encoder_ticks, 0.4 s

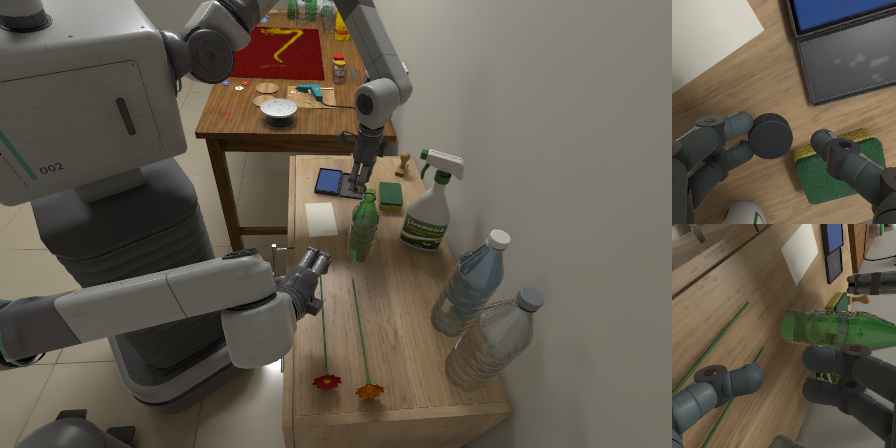R joints 82 3 -77 73 116 -65 -59, 516 241 123, -42 70 -57, -24 52 82, 24, tips 0 -22 129, 12 19 130, -12 19 130. L joints 28 127 -55 118 -66 48 111, 323 533 86, 0 0 -100, -44 90 0, 40, tips 0 28 145, 12 -30 147, -12 -29 147. Torso joints 202. Camera 813 11 658, -52 46 -72, 61 79 7
2984,2080,1172,2879,3366,1310,1375,24,0,-22,129,12,19,130,-12,19,130,2364,3497,1425,3394,1292,2593,3316,40,0,28,145,12,-30,147,-12,-29,147,202

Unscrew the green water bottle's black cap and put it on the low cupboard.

3024,1995,1191,2737,3334,1143,1125,26,0,-22,129,12,21,131,-12,21,131,2364,3497,1425,3395,1292,2593,3317,38,0,28,145,12,-27,147,-12,-27,147,202
